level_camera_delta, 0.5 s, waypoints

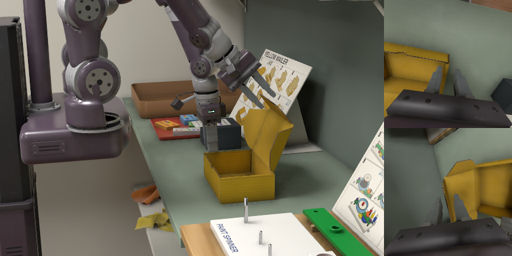R 172 336 1542, 66 75 11, -74 66 -11, 30. L 42 497 1686, 7 100 2, -18 -1 98, 30. Base. Camera 584, -1 26 97, 100 2 0

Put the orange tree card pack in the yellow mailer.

R477506437506530535500 L485478583500500500500 B500500500
